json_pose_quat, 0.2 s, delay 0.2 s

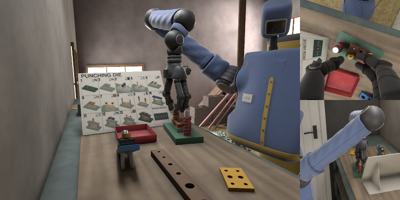R 562 -69 121, -1 0 -100, -6 100 0, 32, tips 0 -28 176, 15 27 178, -15 26 178. Camera 1019 638 281, -43 -89 -15, -90 44 -3
{"arm": {"position": [0.562, -0.069, 0.121], "rotation": [0.003, 0.030, -1.000, 0.000], "gripper": 0.032, "thumb": [0.000, -0.028, 0.176], "index": [0.015, 0.027, 0.178], "middle": [-0.015, 0.026, 0.178]}}

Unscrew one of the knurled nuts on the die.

{"arm": {"position": [0.562, -0.070, 0.118], "rotation": [0.003, 0.031, -1.000, 0.000], "gripper": 0.033, "middle": [-0.015, 0.027, 0.178]}}
